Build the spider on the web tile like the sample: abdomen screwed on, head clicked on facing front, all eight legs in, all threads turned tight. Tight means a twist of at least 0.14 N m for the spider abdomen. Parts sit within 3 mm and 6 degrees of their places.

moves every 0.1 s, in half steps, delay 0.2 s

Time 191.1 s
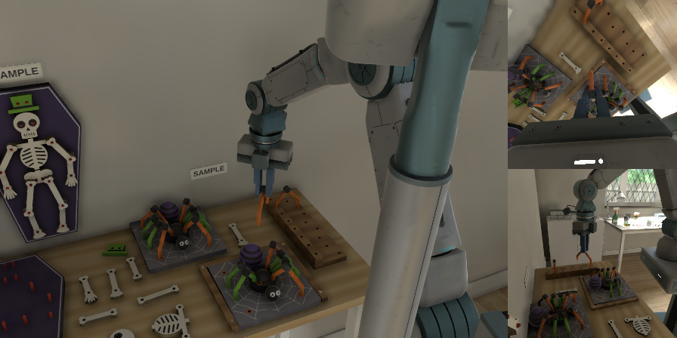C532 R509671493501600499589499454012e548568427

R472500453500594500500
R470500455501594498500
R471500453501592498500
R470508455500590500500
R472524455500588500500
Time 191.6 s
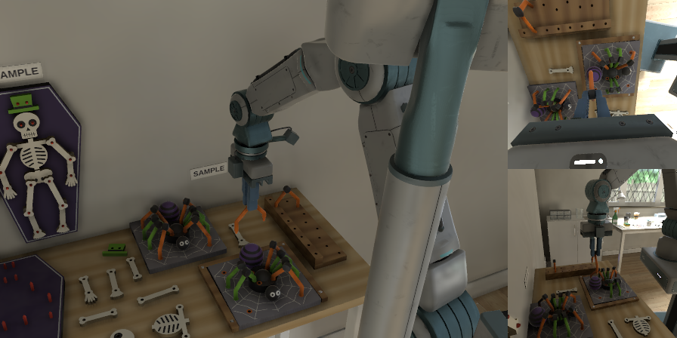C532 R501671481501600500525499403012e543565418

R478546466500570500500
R488572481500540500500
R498580495
R500568500
R500546500500500500500e488516526
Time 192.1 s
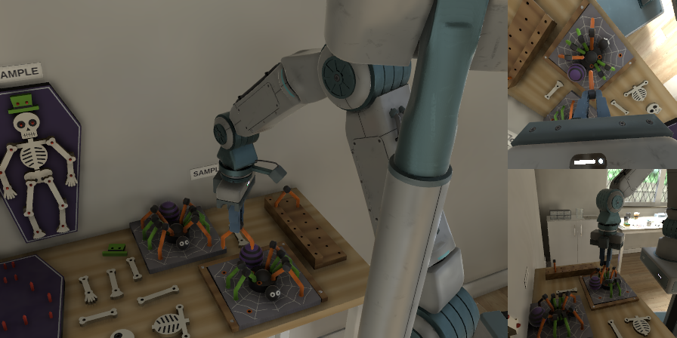C532 R496684473501600500469500405012e535568419

R501528498
R502516501
R500510500
R500506500
hold
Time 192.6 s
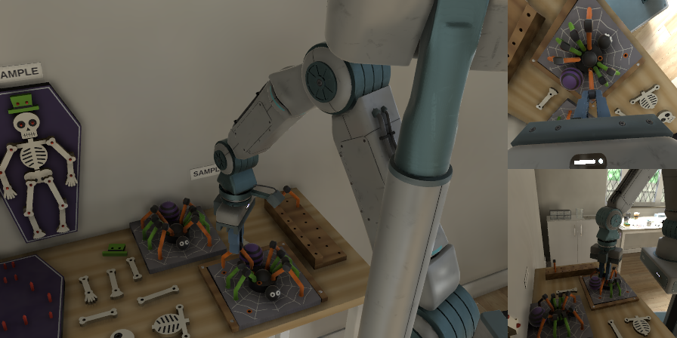C532 R496692473501600500468500405012e533571423

R502502501
hold
hold
hold
hold
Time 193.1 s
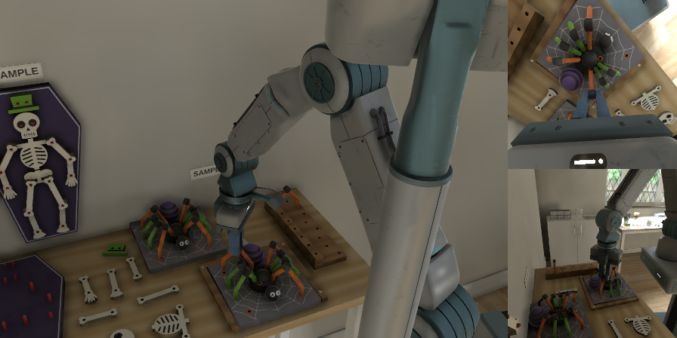C532 R496693473501600500469500405012e533571423

R501502503498502499500
R501506503
R502506501
R500506500498500499500
R500506500
R500508500
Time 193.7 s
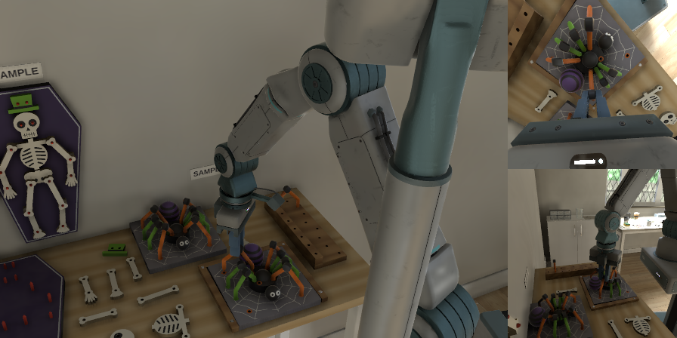C532 R496694473502600498468499405012e532572424

R501510498
R501510498
R500510500
R500506500
R500506500
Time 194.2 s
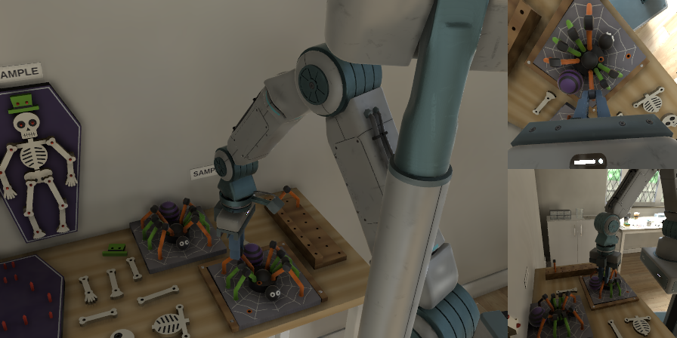C532 R496696473502600498468499405012e531573426

hold
R500500500
hold
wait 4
R500500500500500500510
R500500500500500500506
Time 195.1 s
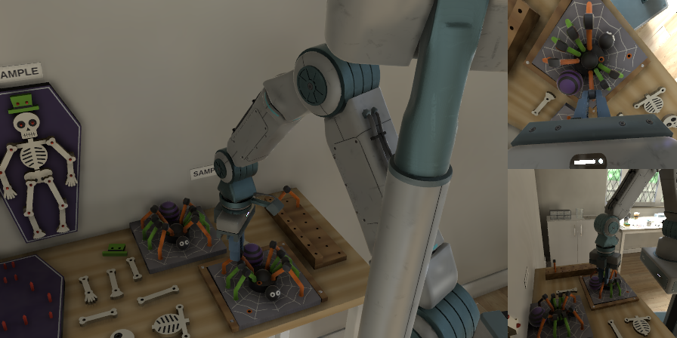C532 R496697473502600498468499405012e531573426

hold
R500498500
R500494500
R502478501
R501454503500498500500
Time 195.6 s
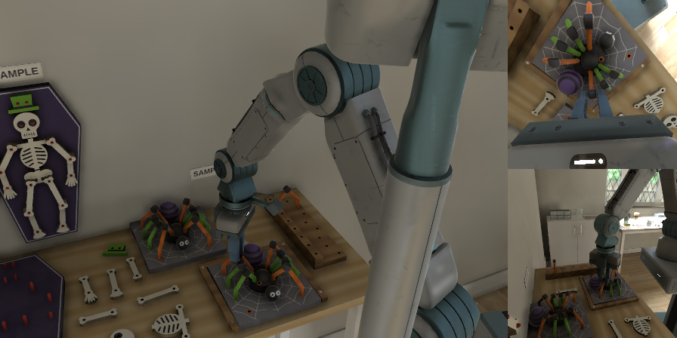C532 R496697473502600498468499405018e531573426

R508446514499476502500
R516456532499444502500
R524476545499422502500
R525490552499412502500
R527498553499408502500
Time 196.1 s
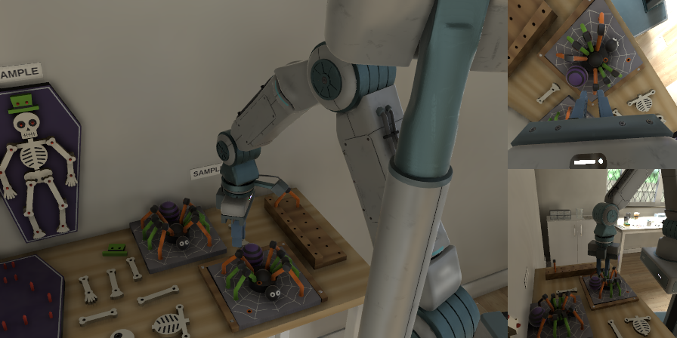C532 R498686477501600498493498400018e538570425

R527500553499408502500
R525500552501408503500
R526500550501408503500
R528500551499408502500
R527500553500408500500
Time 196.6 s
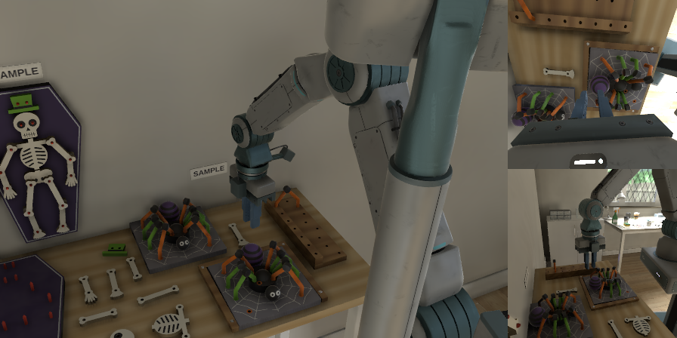C532 R506686492501600499574498433018e545573435

R525500552502408501500
R525500552501408503500e540522541
R527500553499408502500e542524543
R527500553500408500500e538526540
R525498552502408501500
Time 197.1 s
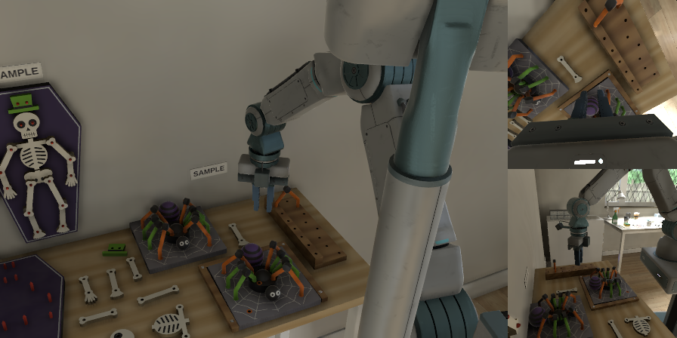C532 R512686504501600499600499501018e554579445

R525500552502408501500
R527500553499408502500
R525500552500408500500
R527500553502408501500
R525500552502408501500
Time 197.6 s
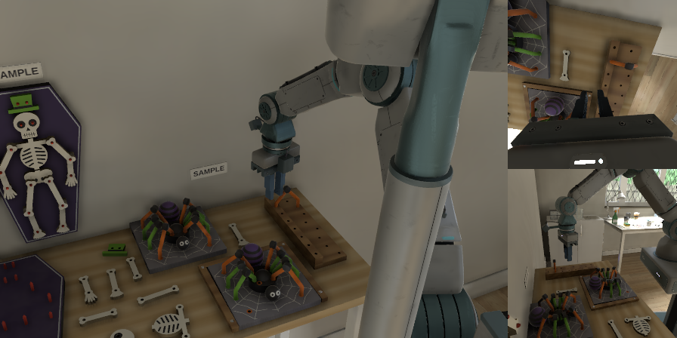C532 R520686520501600499560500580018e563586455

R527500553500408500500
R525500552500408500500
R524506550502412501500
R524516545502420501500
R516530532500444500500
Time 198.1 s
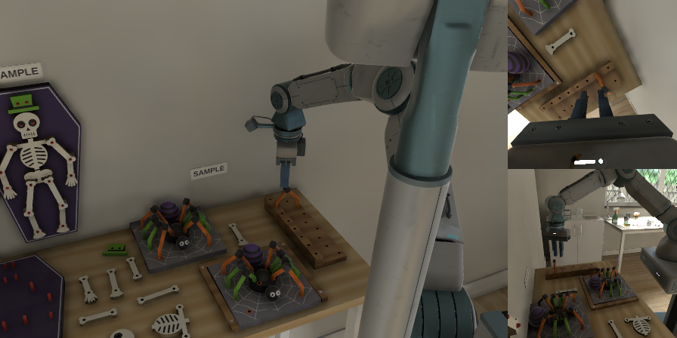C532 R527686533501600500483500599018e571596463

R507542515500474500500
R501542503
R499532497
R499522497
R498514499
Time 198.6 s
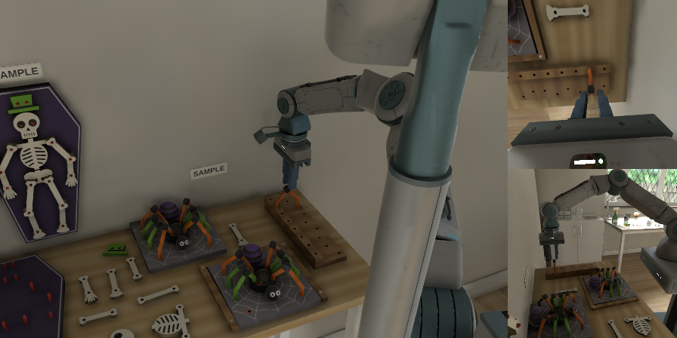C532 R529694537501600500458501591018e572604468

R500508500
hold
hold
R500500500500500500481
hold
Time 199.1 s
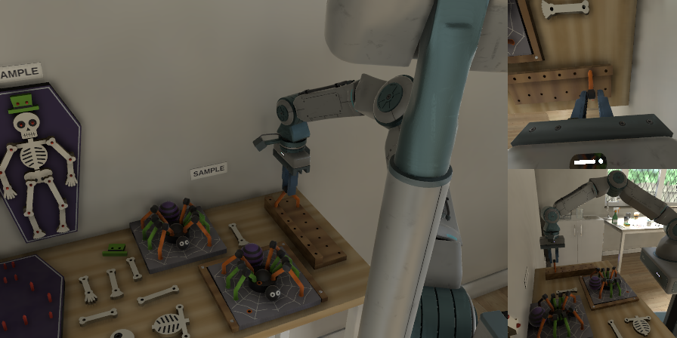C532 R529697537501600500459501591018e572604468

hold
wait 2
R500498500
R500496500
R500476500e508494496
R500450500
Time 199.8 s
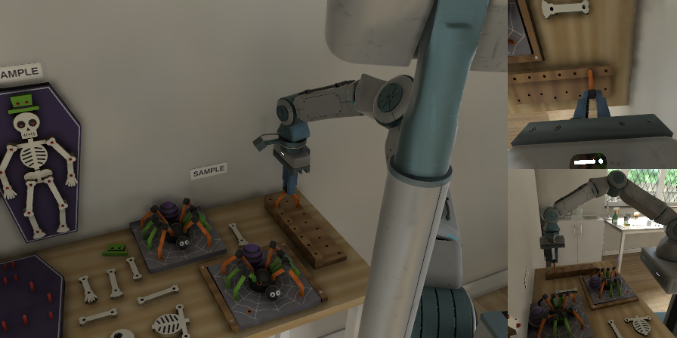C532 R529697537501600500459501591013e572604468

R502420501
R501398498
R496398477500518500500
R486416441500546500500
R475448407500570500500
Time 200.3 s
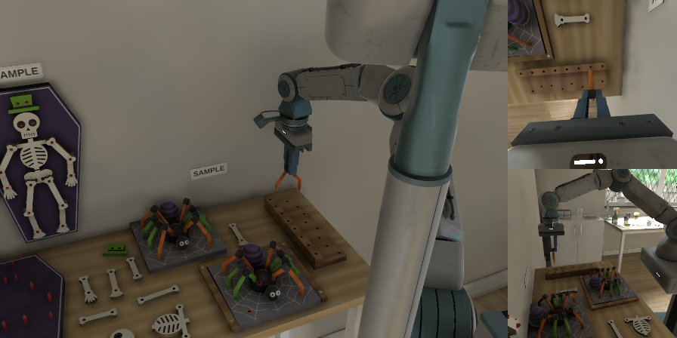C532 R529677536500600500463500593012e573595463

R471478389498586499500
R469498382498594499500
R468502379498596499500
R468500379500596500500
R470500380500596500500
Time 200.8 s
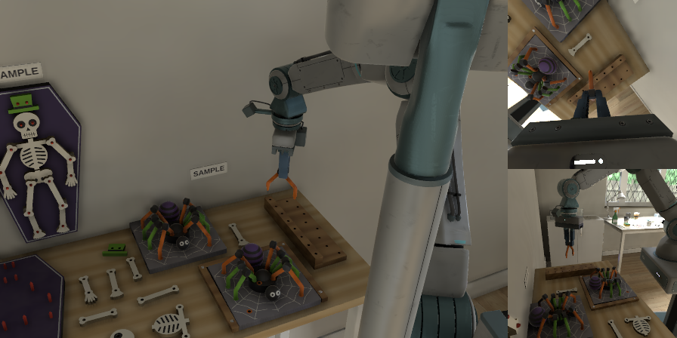C532 R521670508501600500536499593012e567575442

R470500380500596500500e474456420
R468500379499596502500
R467500381499596502500
R469500382500596500500
R469510384498594499500
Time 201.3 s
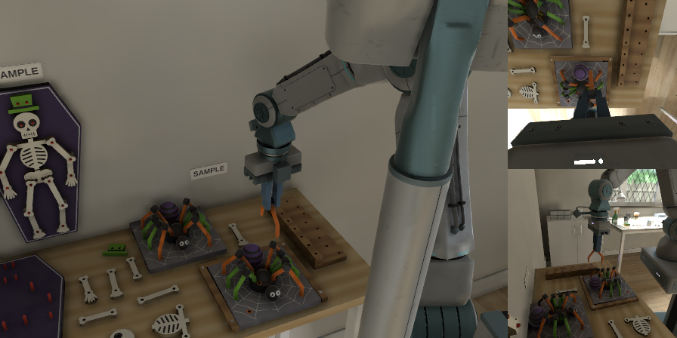C532 R513670477501600501594499533012e560563420

R471522389499590502500
R479548418499568502500
R490576458500536500500
R496584488
R498568499
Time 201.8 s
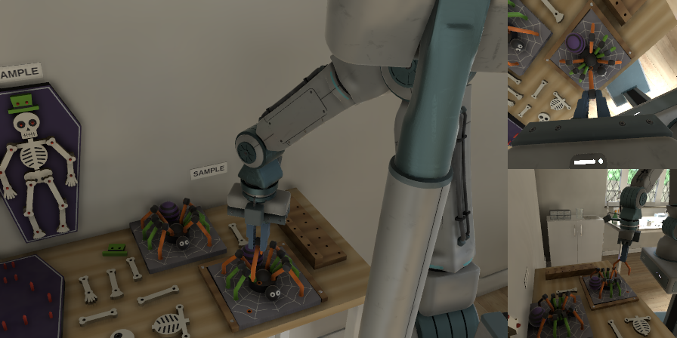C532 R506680454501600501595499469012e555561412

R501542498
R500526500
R499514502
R499508502
R502506501
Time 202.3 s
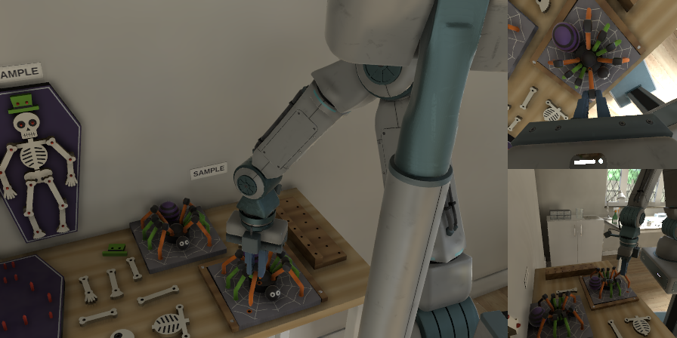C532 R506691454501600501595499469012e551564420

hold
R500502500
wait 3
R498502499
R497506501498502499500
R495508502
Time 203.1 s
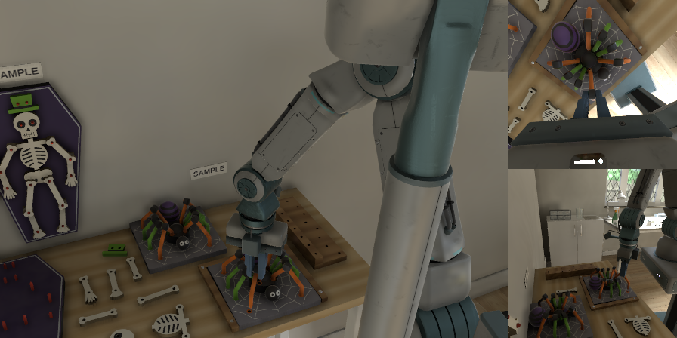C532 R506692454501600501595499469012e550565421

R497508501498502499500
R500506500
R500506500
R500508500
R500510500
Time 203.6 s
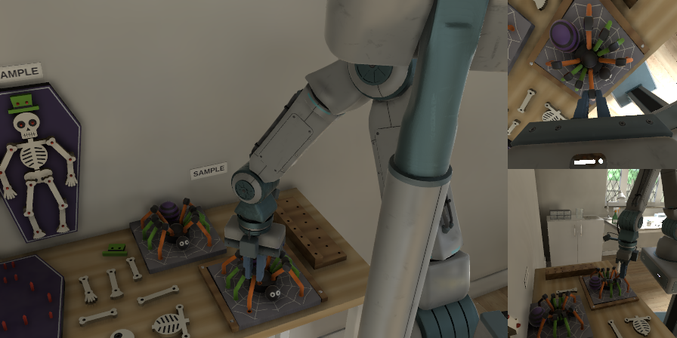C532 R505694454502600499595498467012e549566423

R500510500
R500508500
R500506500
R500506500
hold
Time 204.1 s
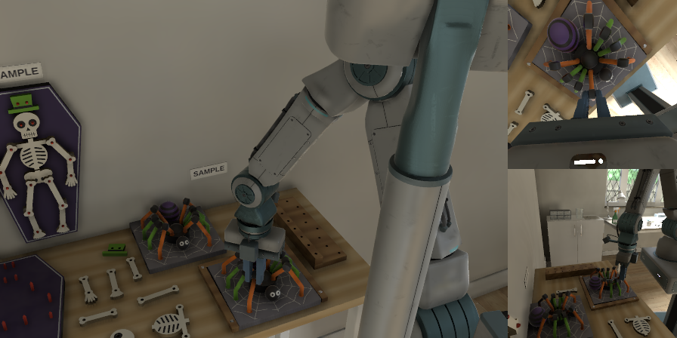C532 R505697454502600499595498468012e548567424

R500502500
hold
hold
R500500500500500500540
R500500500500500500540
R500500500500500500539
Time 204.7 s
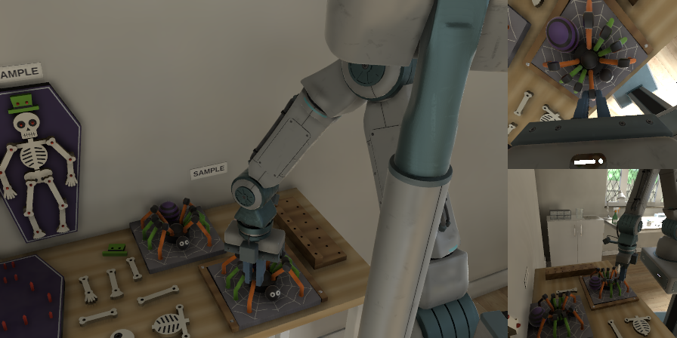C532 R505697454502600500595498468021e547567425

hold
hold
hold
hold
R500496500
